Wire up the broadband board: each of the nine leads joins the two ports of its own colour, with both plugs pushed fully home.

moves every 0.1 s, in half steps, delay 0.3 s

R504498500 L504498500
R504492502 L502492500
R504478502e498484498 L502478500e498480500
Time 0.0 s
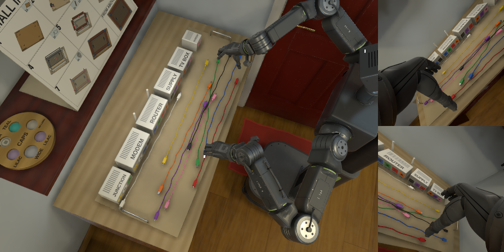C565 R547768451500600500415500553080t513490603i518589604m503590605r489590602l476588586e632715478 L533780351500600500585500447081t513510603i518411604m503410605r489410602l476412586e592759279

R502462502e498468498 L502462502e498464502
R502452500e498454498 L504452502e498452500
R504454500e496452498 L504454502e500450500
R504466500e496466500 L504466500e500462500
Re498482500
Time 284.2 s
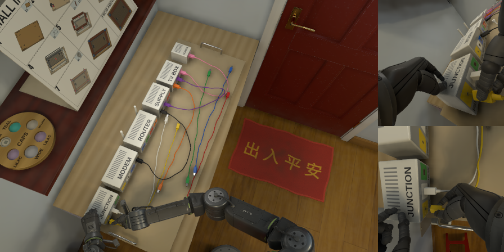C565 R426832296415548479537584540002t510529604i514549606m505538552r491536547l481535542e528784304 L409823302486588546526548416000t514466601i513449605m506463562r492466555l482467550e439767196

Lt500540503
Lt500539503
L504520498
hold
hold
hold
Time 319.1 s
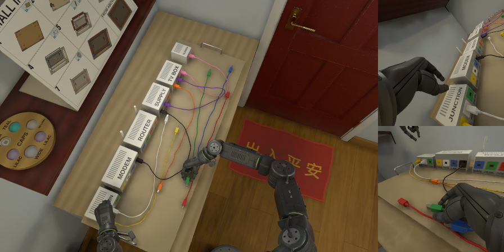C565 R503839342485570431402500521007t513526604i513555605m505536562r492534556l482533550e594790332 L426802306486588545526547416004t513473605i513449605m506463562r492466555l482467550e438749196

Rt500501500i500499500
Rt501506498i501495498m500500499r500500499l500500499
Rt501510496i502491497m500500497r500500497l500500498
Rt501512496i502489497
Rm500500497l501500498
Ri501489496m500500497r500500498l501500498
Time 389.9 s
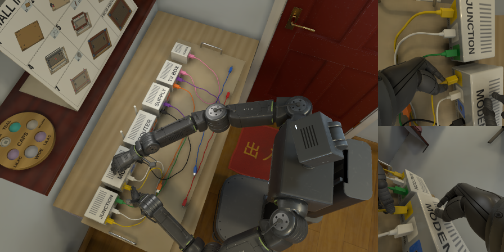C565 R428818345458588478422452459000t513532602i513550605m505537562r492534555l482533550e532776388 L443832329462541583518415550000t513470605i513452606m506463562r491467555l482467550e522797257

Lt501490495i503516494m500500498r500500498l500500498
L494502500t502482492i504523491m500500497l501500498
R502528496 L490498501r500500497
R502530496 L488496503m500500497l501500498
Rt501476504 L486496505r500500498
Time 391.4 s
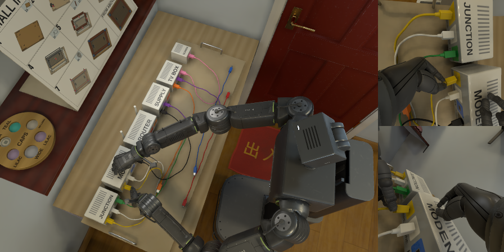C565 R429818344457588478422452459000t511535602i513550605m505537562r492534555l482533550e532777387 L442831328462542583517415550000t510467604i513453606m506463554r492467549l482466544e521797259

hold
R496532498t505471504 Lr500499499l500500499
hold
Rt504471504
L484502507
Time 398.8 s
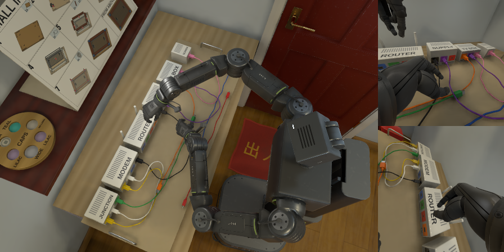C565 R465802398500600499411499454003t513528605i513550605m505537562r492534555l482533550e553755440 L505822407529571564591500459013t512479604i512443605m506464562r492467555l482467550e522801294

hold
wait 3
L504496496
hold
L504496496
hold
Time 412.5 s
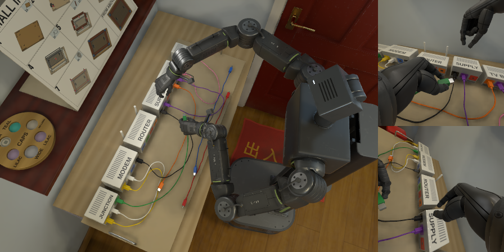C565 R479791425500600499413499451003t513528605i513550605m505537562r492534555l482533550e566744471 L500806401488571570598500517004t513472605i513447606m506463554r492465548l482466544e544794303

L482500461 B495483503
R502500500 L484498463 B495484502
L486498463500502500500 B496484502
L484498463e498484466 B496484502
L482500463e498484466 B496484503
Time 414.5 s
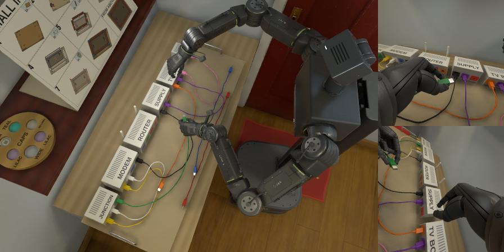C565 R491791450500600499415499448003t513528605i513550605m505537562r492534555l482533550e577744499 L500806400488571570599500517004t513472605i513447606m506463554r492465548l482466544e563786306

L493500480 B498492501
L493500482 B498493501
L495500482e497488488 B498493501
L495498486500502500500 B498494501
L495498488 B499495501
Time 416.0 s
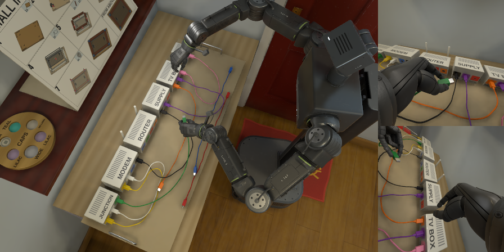C565 R494791457500600499415499447003t513528605i513550605m505537562r492534555l482533550e579744506 L500806399488571570599500517004t513472605i513447606m506463554r492465548l482466544e568782308

R479508475496502506500 L471514478498474500500t502488496i502513496
R464514462495502510500 L454522469496462500500t502487495m500500499r500499499
R453518453493502512500 L448526465496456500500l500499499
R445522445491502517500 L446530463496452500500t501485494i503516494
R438528438489504519500 L448532467496450500500t501482494i503518493
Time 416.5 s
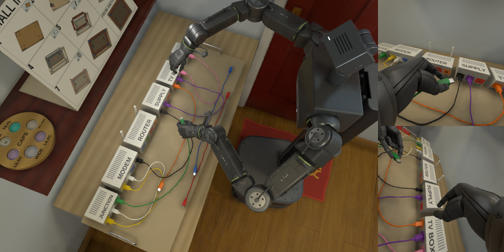C565 R491792454497600498415496448003t513528605i513550605m505537562r492534555l482533550e577745503 L495808396480571567596500528004t514471605i513448606m506463554r492464548l482466544e568784310

R436532436489504523500 L450530471496450502500t501480492i504521491
R436538434487506525500 L452530475496450502500t501477491i504523490e485522557
R436544436486506527500 L457532479496450500500t502475489i505525489
R438548438486506529500 L459532482496450500500t502474488i505526488
R444556441484506531500 L461532486496450500500
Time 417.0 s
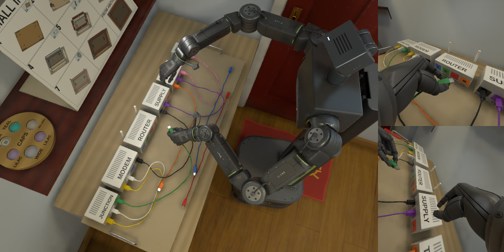C565 R477798441484598491415482450003t513528605i513550605m505537562r492534555l482533550e569752492 L483815389459573555581501559003t514471605i513448605m506463553r492464547l481465543e567790319

R453560449484506531500 L461532490494450500500
R464558460486506529500 L465532492494450500500
R472554470487506525500 L468532496494450500500
R483552479 L472530500496454502500
R489550487 L476528501496462502500
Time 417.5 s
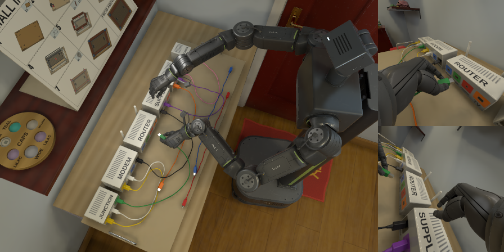C565 R465809429465592481419460457003t513528605i513550605m505537562r492534555l482533550e565763478 L474822385443574535556503583003t514471604i513448605m506463553r492464547l481465543e564793334

R496542492 L478532503498476500500
R502532496 L478534505498488500500
R504528496 L482526503
Rt499491503
Rt499486504
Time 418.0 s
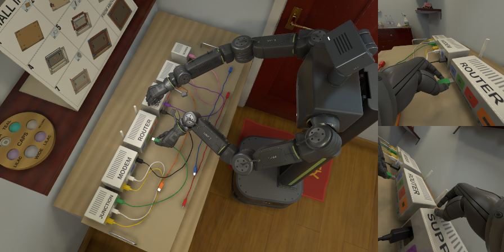C565 R461817426458588478422453460000t513535602i513550605m505537562r492534555l482533550e565771468 L468829385436575519535505594003t514471604i513448605m506463553r492464547l481465543e561792349

Rt498481506 L498502500t501482493i504520492m499499499
Rt498478507 L500500500t500489496i502513495
Rt498475507
Rt498472507 Lt503489497i496513495
Rt498469506 Lt505487496
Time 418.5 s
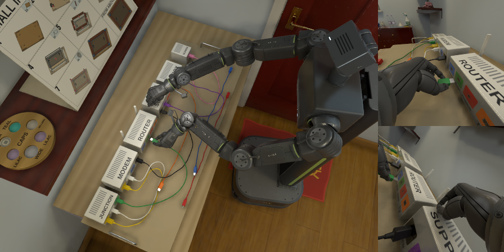C565 R461818426458588478422452460000t514541600i513551606m505537562r492534555l482533550e565772466 L467831385436575519534506594003t511470604i519448606m505462553r492464547l481465543e560791351

Rt498467506 L496502502
Rt498464506
Rt498462505
Rt498460505
Rt498458504
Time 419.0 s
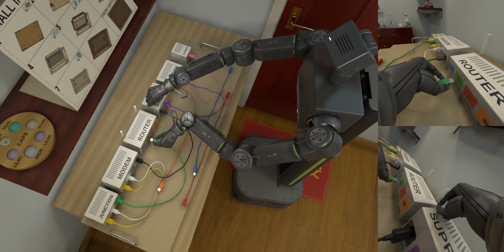C565 R461818426457588478422452460000t513539601i513551605m505537562r492534555l482533550e565772466 L466831385436575519534505594004t514472605i513449605m505462552r492464547l481465543e560791352

Rt498457504 Lt500486495i502512496
Rt499457503
L498500500500502500500
L492502500502506500500e495492490
Rt500459503 L490502501504512500500
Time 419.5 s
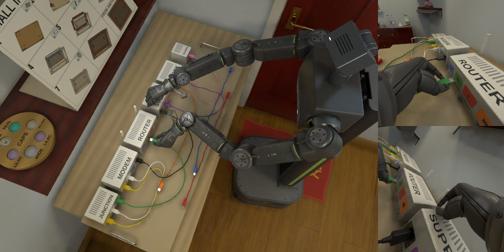C565 R460817425457588478422452460000t513537602i513550605m505537562r492534555l482533550e565772466 L466831385436575519534505594004t514472605i513448605m505462552r492464547l481465543e560791352

L488500501504514500500
Rt500458503 L488502501504512498500
Rt501458503 L490500503
L492500502
L492500502500502500500
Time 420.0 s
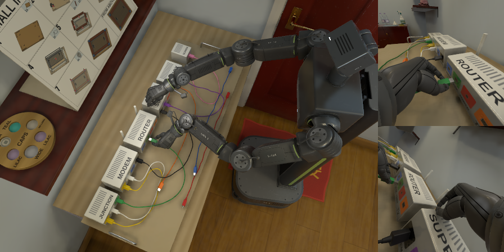C565 R460818426457588478422452460000t513537601i513550605m505537562r492534555l482533550e565772466 L465831386438574525540504591004t514472605i513448605m505462552r492464547l481465543e559790349

L492500502
R510520501 L492500504
Rt501458504
hold
Rt502458503 Li502514495
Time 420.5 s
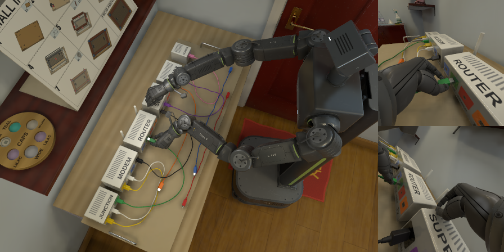C565 R460818426457588478422452460000t514537601i513550605m505537562r492534555l482533550e565772466 L463831386439574526542503591004t514472604i513448605m505462552r492464547l481465543e559789350

Lt502488496i502513496
Lt502486495i502514495
Rt503458503 Lt502483494i502517494
L498500502t502480492i503521492
Rt503458504 L496500502498494500500t503477490i504523490
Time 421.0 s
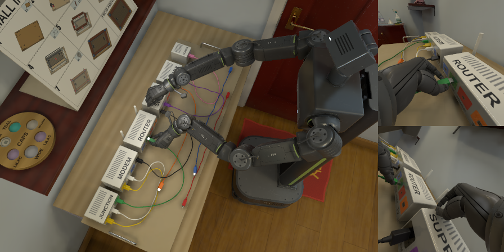C565 R460818426457588478422452460000t514537601i513550605m505537562r492534555l482533550e565772466 L463831386439574526542503591004t513471604i513448605m505462552r492464547l481465543e558789351

R510520501 L496500506498488500500t504475489i504525488
R508522502 L495498510498486500500t503475489i500527486
R508524502 L493500510t505476489
L492502508500492500500t506475489i505526488
L491502511500494500500
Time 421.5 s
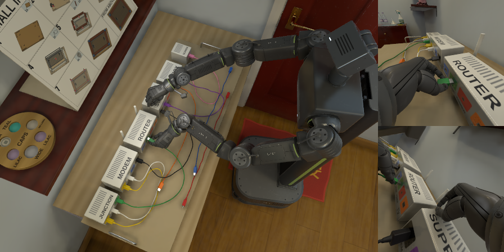C565 R460818426457588478422452460000t514536601i513550605m505537562r492534555l482533550e565772465 L462831387437575523537504593003t512470604i513448605m505462552r492464547l481465543e558788354

R508526502 L489502513500494500500
L489504515500494500500
L489504515
L489504513
R508526500
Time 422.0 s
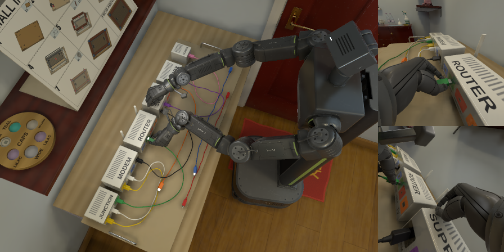C565 R460818426457588478422452460000t514536600i513550605m505537562r492534555l482533550e565772465 L461831387436575519533504594003t511470604i513448606m505462552r492464547l481465543e557786359

L489504511t508477489
Lt505476489i505528487
R506526502
hold
hold
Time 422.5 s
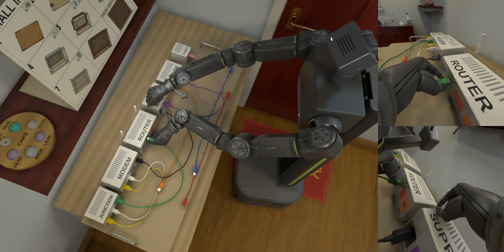C565 R461818425457588478422452460000t513537600i513550605m505537562r492534555l482533550e565772464 L461831388436575518531504595002t510468603i513446606m505462552r492464547l481465543e556785362

L494502500500500500500t503488496i502515495
L498500494t501500500i499500500
L498500492t501501500i500499500
L500502494t501502500i500499500
Rt501458504 L510504491500504500500t501502500i501499500
Rt499458504 L521506487500508500500t501499500i500501500
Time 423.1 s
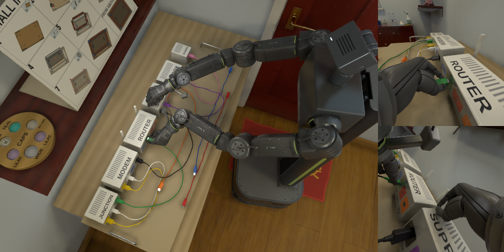C565 R461818426457588478422452461000t515537600i513550605m505537562r492534555l482533550e565772465 L461831388436575518531504595003t509469603i512444606m505462552r492464547l481465543e556785361

L529506484500512500500t500500499i500499500
Rt498458504 L531508484500512500500i500500499
Rt498459504 L523506489
Rt497459504 L512504495500506500500
Lt501503501i500501500m500501504r500500502l500500502
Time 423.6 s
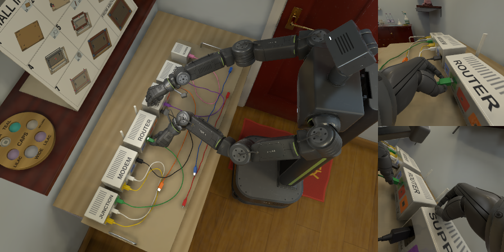C565 R460818426457588478422452461000t516537600i513550605m505537562r492534555l482533550e565772465 L464832386437575521535504593006t510471603i513444606m505462552r492464547l481465543e559790352

Lt502503501m500502506r500502505l501502504
Lt503503501i500502500m500501507r500501503l501503504
Lt502502501r500502505l500502504
Lm500499503r500501504l500500503
Lm500500502
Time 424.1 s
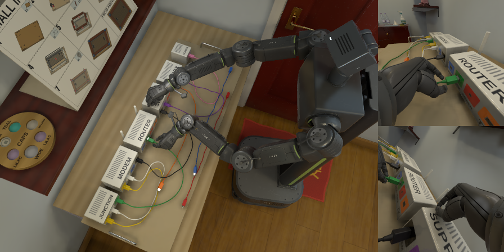C565 R461818426457588478422452461000t515537600i513550605m505537562r492534555l482533550e565772465 L466832385437575523539504592007t511473603i513444605m505464557r492465550l482466545e560792349

L498502500m500500502
Lr500500501l500500501
Lm500500501
Lm500500501
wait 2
R508526500 L496500498t500496500i500504500
L496500496
R508528500 Lt500496500i500504500
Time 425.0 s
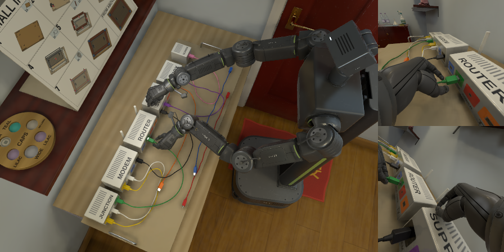C565 R461818426457588478422452460000t515537600i513550605m505537562r492534555l482533550e565772465 L466832385437575523539504592008t512475604i513446605m505464562r492466555l482467550e560792349

R508530500t498459505 Lt500496500i500505500
L498502498t500496500i500505500
Lt500496500i501505500
R506528500 Lt500495500i500500499
Lt501494498i501507498
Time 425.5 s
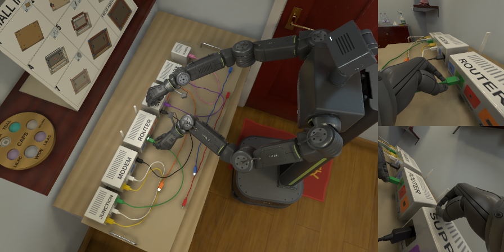C565 R461818426457588478422452461000t515538599i513550605m505537562r492534555l482533550e565772465 L466832384437575523539504592000t512470604i513451606m505463562r492466555l482467550e560791349

L496502508t502488495i502513495m500500497r500500498l501500498
L495500514t503483493i504519492
R506530500 L493500516t502482493i503519492r500500497
L491500517i504519492m500500497l500500498
R506532500 L487500515t503483493r500500498
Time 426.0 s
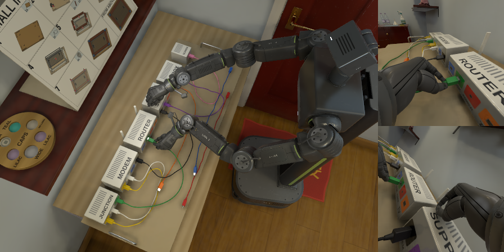C565 R461818426457588478422452461000t515538599i513550605m505537562r492534555l482533550e565773464 L466832385437575523538504592000t512467604i513453606m505463560r492466554l482467548e560791350

R504534500 L483502515m500500497r500500498l500500498
Rt500457505 L481502515
R502536500 L479502515m500500497r500500498l500499498
Rt501457506 L477504515
R502536502t502457506 L475504516m500500498r500500498l500499498
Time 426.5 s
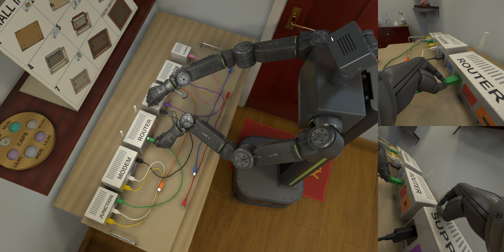C565 R461818426457587478422451460000t513539599i513550605m505537562r492534555l482533550e565773463 L466831386437575522538504593000t511466604i513452606m505463556r492466551l482467546e559790352

Rt504456506
Lm500499498r499499498
R502532502t504456506 L488506509
Rt501477507i501495498 L496506504
R502530502t501491504i502488496m500500498r500500498l500500498
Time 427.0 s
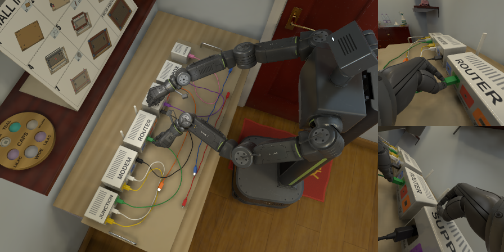C565 R461819426457587478422451460000t513540598i513550605m505537562r492534555l482533550e566773463 L465831386437575522537504593000t511466604i513452606m505463554r492466548l482466543e559789354

Rt500498502i503483493m500500497l501500498 L496504506
R502528500t500498502r500500497
Rt500499502m500500497l501501498
Rr500500498
hold
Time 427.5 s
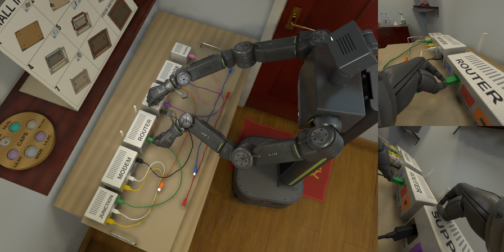C565 R461819426457587478422451460000t514541598i513549605m505537560r492534553l482533548e566773464 L465831386437575522538504592000t512466604i513452606m505462553r491466548l482465543e559790352

R504520500t500501500i503482492m500500497r500500498l500500498 L496504504t502487494i503518492m500500501r500499500
R504508500r500500498 L498502502t502497498i502508497m500500502r500500502l500500502
R504490496r500500498l500500498 L498500502t501508500i499496499m500501506r500500504l500501503
R504468496t500496502i497485494m500500498r499500498l500500498e492458537 L494496504t498511501i495491500m500503508r500502505l501502505
R510452497502500498500t500491504i495494498r499501498l500501499e489444547 L504486502t499512501i497489500m500501507l500501504
R518440497506500498500t500487506i495508503m500500505r500500504l500499504e493444549 L516464497i497488501m500500502r500501503l500501503e497496476
